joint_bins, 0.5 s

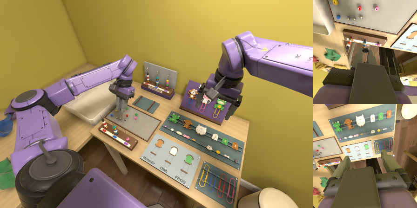R joints 134 1 57 77 114 93 -151, 488 39 286, 0 0 -100, 0 -100 0, 94. L joints 65 76 116 101 30 154 142, 394 416 148, -41 0 -91, 2 -100 0, 18. Torso joints 770. Base. Camera 117 42 653, 57 36 -74, 53 -85 0

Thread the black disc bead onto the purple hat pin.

128 128 128 128 128 128 128 255 111 139 139 183 172 97 199 38 128 128 128 128
